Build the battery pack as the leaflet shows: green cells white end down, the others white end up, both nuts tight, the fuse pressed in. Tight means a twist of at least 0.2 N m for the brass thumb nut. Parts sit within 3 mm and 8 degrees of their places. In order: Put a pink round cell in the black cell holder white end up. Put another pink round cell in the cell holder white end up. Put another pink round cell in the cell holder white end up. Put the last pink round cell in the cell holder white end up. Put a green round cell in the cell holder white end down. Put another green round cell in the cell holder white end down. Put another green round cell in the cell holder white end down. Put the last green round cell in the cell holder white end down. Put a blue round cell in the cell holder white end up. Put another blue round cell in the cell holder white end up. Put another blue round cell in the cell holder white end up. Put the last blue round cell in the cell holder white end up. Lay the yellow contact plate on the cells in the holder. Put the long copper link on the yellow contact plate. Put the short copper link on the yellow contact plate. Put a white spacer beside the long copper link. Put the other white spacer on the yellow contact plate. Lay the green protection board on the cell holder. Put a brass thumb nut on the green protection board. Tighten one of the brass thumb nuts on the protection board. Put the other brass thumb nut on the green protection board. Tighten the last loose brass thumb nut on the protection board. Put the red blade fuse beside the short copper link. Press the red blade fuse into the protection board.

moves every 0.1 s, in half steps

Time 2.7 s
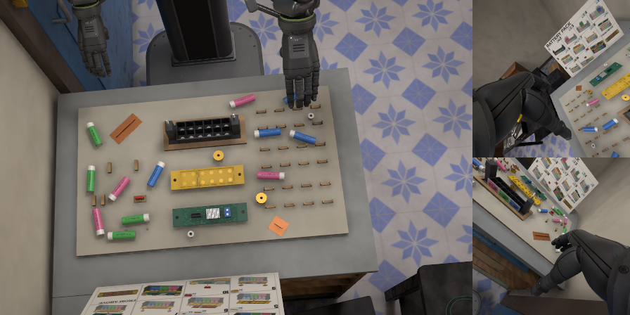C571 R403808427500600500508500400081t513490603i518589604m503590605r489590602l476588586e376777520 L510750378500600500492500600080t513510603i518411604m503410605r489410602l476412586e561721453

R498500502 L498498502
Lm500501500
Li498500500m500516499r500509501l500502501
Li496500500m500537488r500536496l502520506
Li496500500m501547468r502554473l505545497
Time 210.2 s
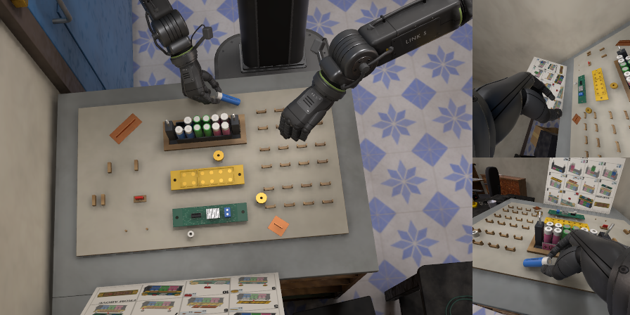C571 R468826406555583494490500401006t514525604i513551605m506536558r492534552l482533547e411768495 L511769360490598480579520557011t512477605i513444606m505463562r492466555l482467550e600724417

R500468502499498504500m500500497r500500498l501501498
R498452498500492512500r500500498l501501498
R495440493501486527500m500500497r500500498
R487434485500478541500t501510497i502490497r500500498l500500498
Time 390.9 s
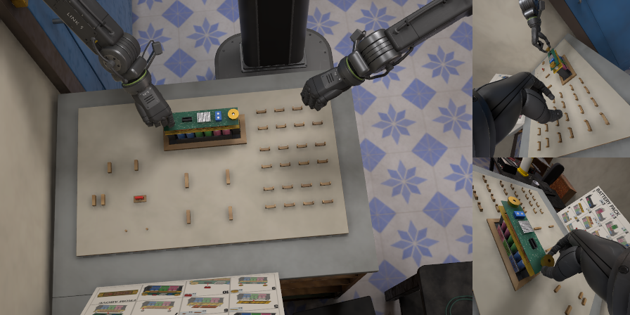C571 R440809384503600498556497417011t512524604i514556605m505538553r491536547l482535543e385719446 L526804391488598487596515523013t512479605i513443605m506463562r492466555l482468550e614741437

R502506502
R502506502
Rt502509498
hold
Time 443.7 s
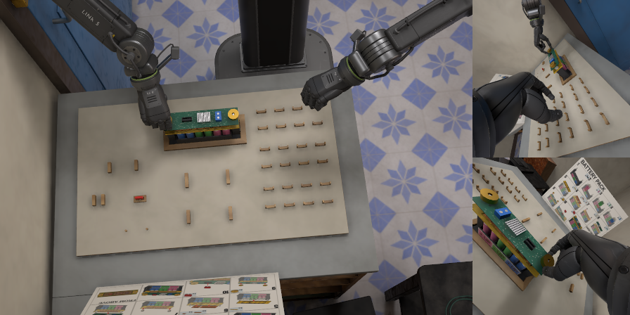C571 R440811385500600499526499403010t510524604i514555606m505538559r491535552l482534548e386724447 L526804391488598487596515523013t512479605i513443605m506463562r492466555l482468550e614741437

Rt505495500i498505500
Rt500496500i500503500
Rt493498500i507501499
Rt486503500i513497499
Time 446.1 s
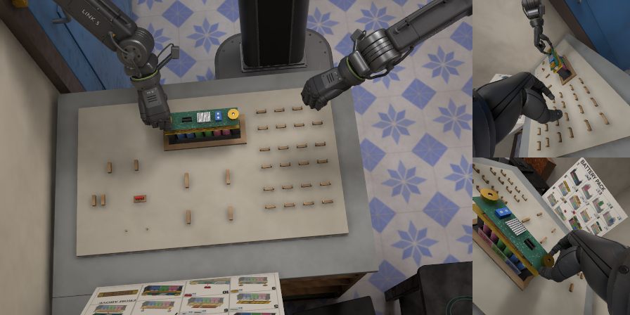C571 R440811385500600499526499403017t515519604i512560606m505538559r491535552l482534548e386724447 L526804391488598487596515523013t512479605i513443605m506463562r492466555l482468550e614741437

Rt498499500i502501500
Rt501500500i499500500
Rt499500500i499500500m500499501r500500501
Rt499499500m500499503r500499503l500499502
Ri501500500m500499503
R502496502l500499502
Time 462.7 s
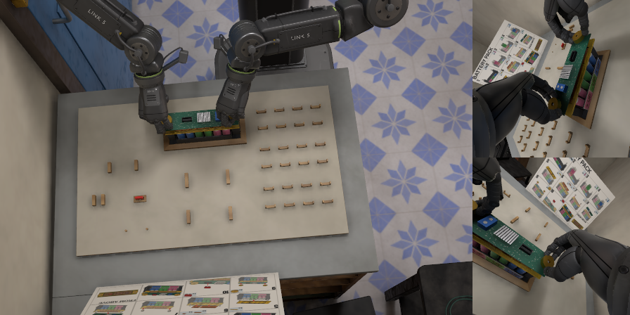C571 R440811385504600500502500400016t507524604i521552605m504554605r491535548l482535543e386727447 L478811388511599494550500586019t513477604i520446605m506445605r492464547l482465543e559768432

hold
Rt511521493i497490497m500489496r500501500
R502498502t504507499i499497499m500496499
Rt499499500i500500499m500501500r500499500
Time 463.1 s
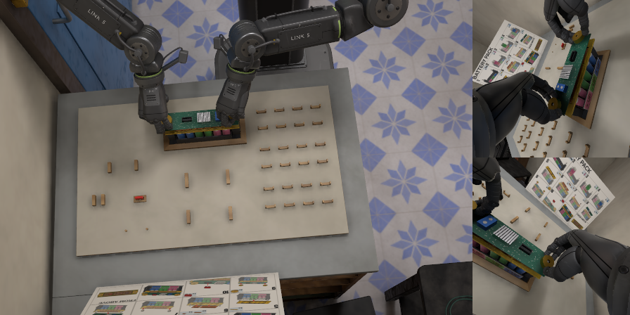C571 R440811385504600500502500400018t508523604i521553605m504554606r491536547l482535543e386727447 L478811388511599494550500586019t513477604i520446605m506445605r492464547l482465543e559768432

Rt499499500i500501500m500501500r500499500
Rt500499500i500502500m500502500
Rt501498500i500502500m500502500
Rt502495500i500506500m500505500r500500501l500500501
Rt504493500i499507500m501506500r500498502l500499503
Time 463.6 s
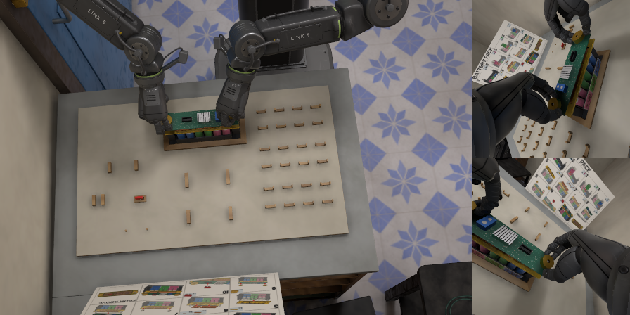C571 R440811385504600500502500400022t507521604i521555605m504557606r491535548l482535543e386727447 L478811388511599494550500586019t513477604i520446605m506445605r492464547l482465543e559768432

Rt504495500r500499505
Rt503498500l500499504
Rr500500503
Rt501501500r500500502l500500502
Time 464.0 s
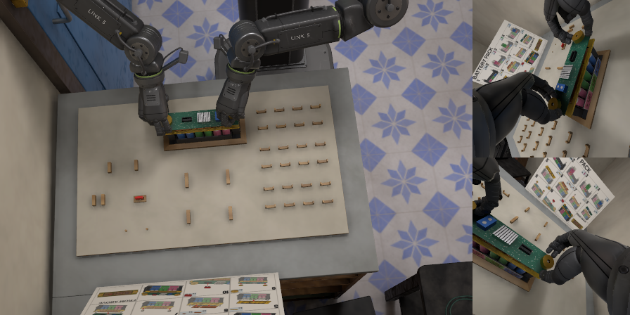C571 R440811385504600500502500400034t512516604i520562605m505562606r492533553l482534548e386727447 L478811388511599494550500586019t513477604i520446605m506445605r492464547l482465543e559768432

Rr500500502l500500501
Rl500500501
hold
Rr500500501
Rl501500501
R502498502500496500500l501499501
R502498502500490502500
R502498502501480504500
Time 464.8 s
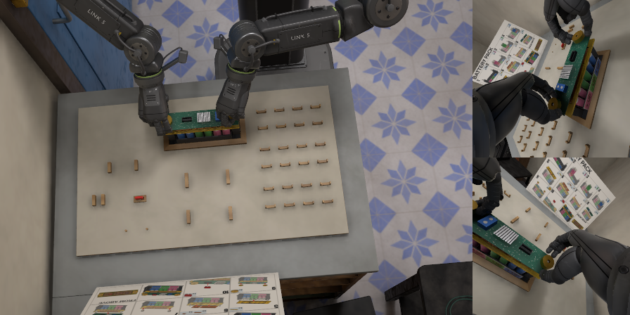C571 R440811385504600500504500400033t512517604i520562605m505562606r492533555l482533550e386727448 L478811388511599494550500586019t513477604i520446605m506445605r492464547l482465543e559768432

R504498503500468508500
R504498501498450510500r500501500
R504496501495432513500
R504498503493422515500e497476493
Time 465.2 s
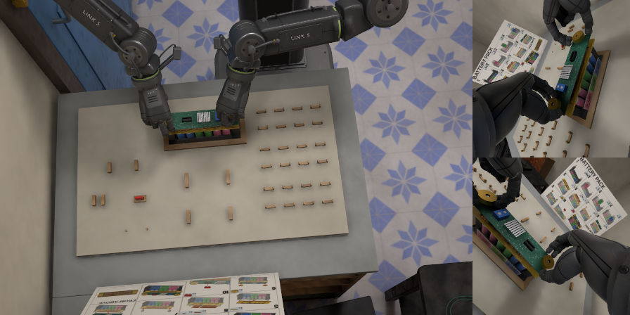C571 R440811385500600500524500403033t512517604i520562605m505562606r492534555l482533550e386726448 L478811388511599494550500586019t513477604i520446605m506445605r492464547l482465543e559768432

R503498505491418515500
R501498504492432511500
R501498504495458507500
hold
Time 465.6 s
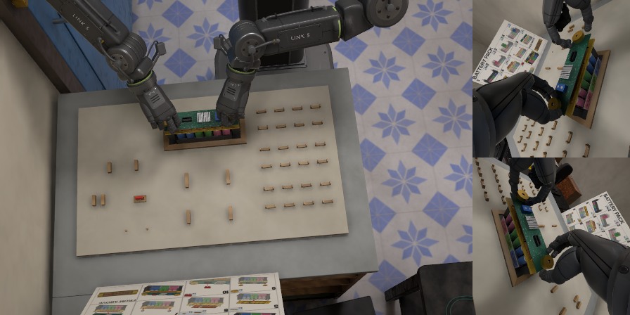C571 R440811385493600494563500423033t512517604i520562605m505562606r492534555l482533550e385722446 L478811388511599494550500586019t513477604i520446605m506445605r492464547l482465543e559768432

hold
R504498503500498500500
hold
R502498502
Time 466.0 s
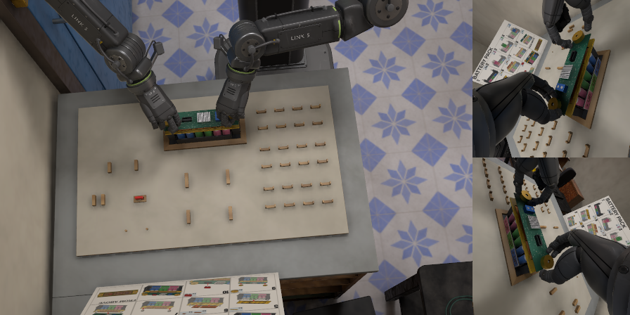C571 R440811385492599493566500425033t512517604i520562605m505562606r492534555l482533550e385722446 L478811388511599494550500586019t513477604i520446605m506445605r492464547l482465543e559768432

hold
Rt501502500i500497500m500496499
Rt501504500i500495500m500494499
Rm500495500
Rt500504500i499495500m500496500
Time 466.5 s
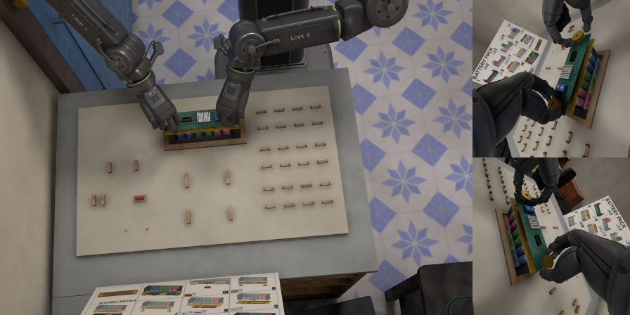C571 R440811385492600494566500425025t513520604i520558605m505557605r492534555l482533550e385722446 L478811388511599494550500586019t513477604i520446605m506445605r492464547l482465543e559768432

Ri499495500m500496500
Rt500503500i500495500m500495500
Rt500503500i500501500m501500500
Rt500499501i500499500m500499500
Rt501511497i499493498m500494497r500500499l500500499
Rt502522493i498486496m499487495r500500497l500500498
R502500502500502500500t503530487i497483494m499484493
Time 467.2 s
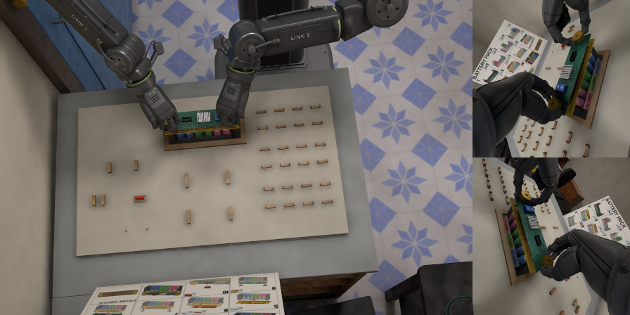C571 R440811385493600493566500425019t513523604i520554605m505555605r492534555l482533549e385722446 L478811388511599494550500586019t513477604i520446605m506445605r492464547l482465543e559768432

R502500502500508500500m499484493l501500498
R502498502502516498500t503530487i498483494m500484493r500500498l501501498
R502498502503526496500r500500498
R502498500503536494500r500500498l500500498
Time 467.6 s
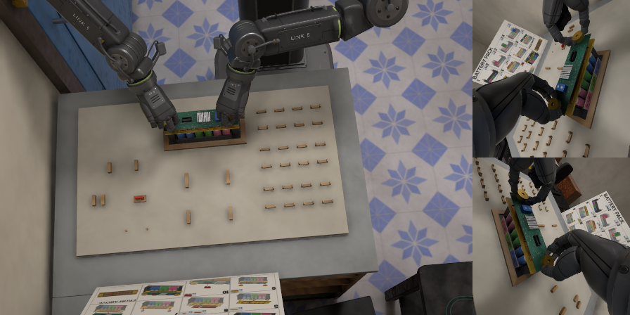C571 R440811385493600495561500421016t512525604i521553605m504554605r492534552l483533547e385722447 L478811388511599494550500586019t513477604i520446605m506445605r492464547l482465543e559768432

R502498502503542493500r500500498l500500498
R500498502503544493500
R500498502504544491500t505523491i496489496m499487495r500500498l500500498
R500498500504546491500t507521492i496490496m499488495r500501498l500501498
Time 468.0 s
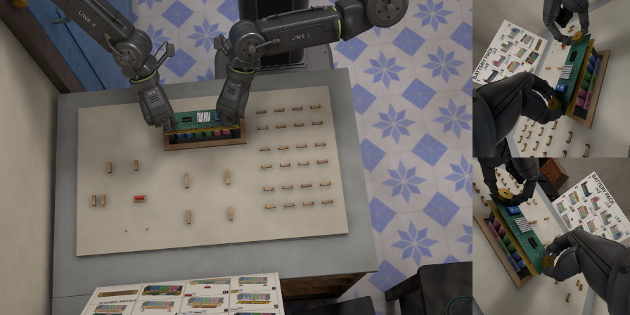C571 R440811385497600499539500408016t508525604i522551605m505554605r492534549l482533544e385725448 L478811388510599494550500586019t513477604i520446605m506445605r492464547l482465543e559768432

R500498502503546493500t509523492i496489496m499487495
R498498502502546492500t511526490i496487495m500485494
R498498502502546492500t512528488i496485494m500484493r500501499l500501500
R500498502500544492500t512530486i496483493m499484492
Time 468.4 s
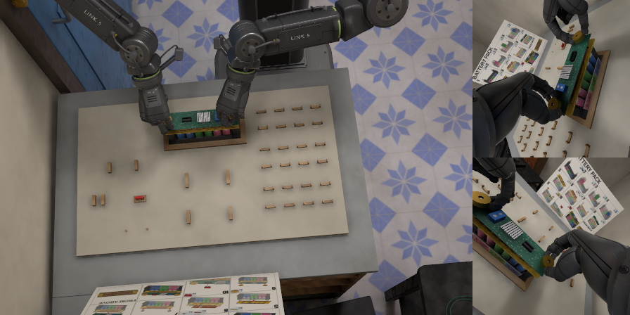C571 R440811384502600501514500401015t507525604i521552605m506554605r492535548l482535543e386727448 L478811388511599494550500586019t513477604i520446605m506445605r492464547l482465543e559767432

R501498504499536494500t513530486
R501498504499528496500t515530486r499501499
R501498504501522496500
R499498504501518496500
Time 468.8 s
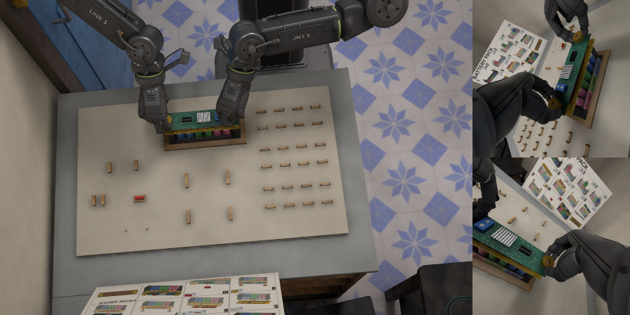C571 R440811384505600500496500400015t506526603i520552605m504553605r491536547l482535543e386728448 L478811388511599494550500586019t513477604i520446605m506445605r492464547l482465543e559768432

R501498504500516498500t517529486
R501498504500516498500e504500491 Lt500487496m499507497
Rt518529486
hold
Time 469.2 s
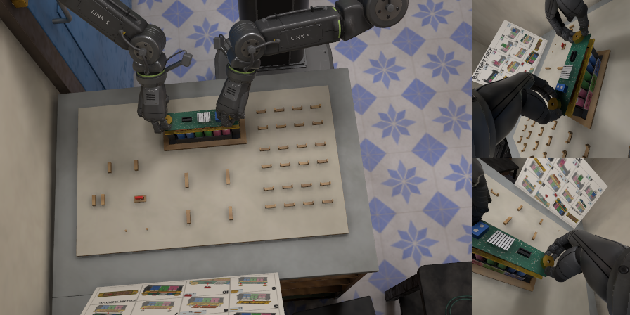C571 R440811385507600499488500401015t506526603i520553605m504553605r491536547l482535543e387728447 L478811388511599494550500586019t512477604i520446605m505446605r492464547l482465543e559767432

R501498504500504500500
R502498502500500500500t519530485
hold
hold
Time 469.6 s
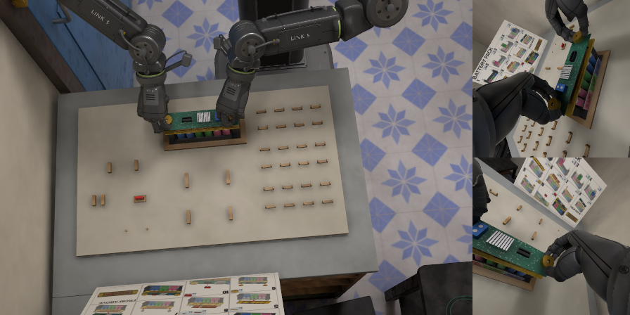C571 R440811385507600499488500401015t507525603i520553605m504553605r491536547l482535543e387728447 L478811388511599494550500586019t512477604i520446605m505446605r492464547l482465543e559767432

hold
Rt519530485i497481492
Rt513522491i498487495m500489495
Rt504507499i499496499m500497499
Rt500499500i500501500m500501500
Ri500502500m500501500
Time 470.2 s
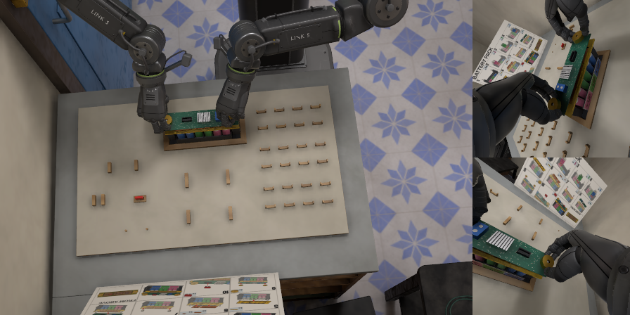C571 R440811384507600500488500401018t506524604i520554606m505555605r491536547l482535543e387728447 L478811388510599494550500586019t512477604i520446605m505446605r492464547l482465543e559767432

Rt501498500i500502500m500502500
Rt502498500i500502500m500502500 Lt502487497
Rt503494500i500506500m500506500r500500501l500500501
Rt504493501i500507500m500507500r500499503l500498502
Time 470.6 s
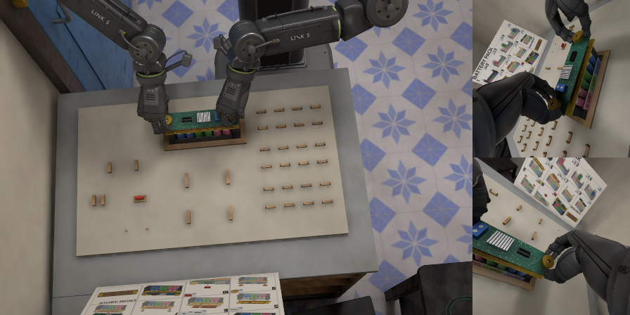C571 R440811385507600500488500401024t508521604i520557606m505558605r491536547l482535543e387728447 L478811388511599494550500586019t512477604i520446605m505446605r492464547l482465543e559767432

Rt504495501i500505500m500505500l501498505
Rr500498505l500499503
Rt502500500m501500500r500500504l500500502
Rl500500501
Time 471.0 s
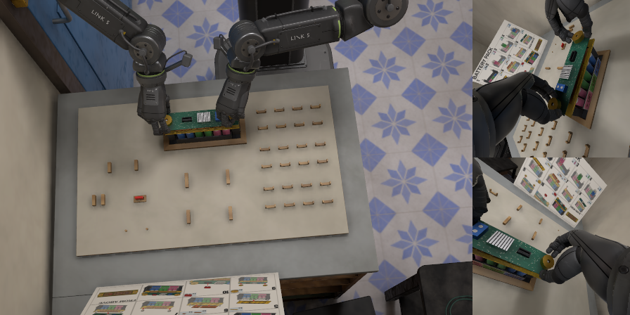C571 R440811385507600500488500401033t512516604i520562606m505562605r491534552l481534547e387728447 L478811388511599494550500586019t512477604i520446605m505446605r492464547l482465543e559767432

Rr500500502l501500501
Rr500500502l501500501
Rl500500501
Rr500500501l500500501
Rl500500501
R504498503500496502500r500499501
R504498503500490502500
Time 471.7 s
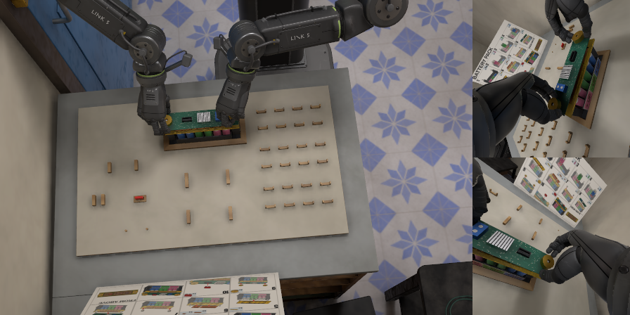C571 R440811385507600500488500401033t512517604i520562606m506562605r491534555l482533549e387728447 L478811388511599494550500586019t512477604i520446605m505446605r492464547l482465543e559767432

R504498503499478504500l501500501
R502498502498464508500
R502498502498446512500
R504496503497426516500
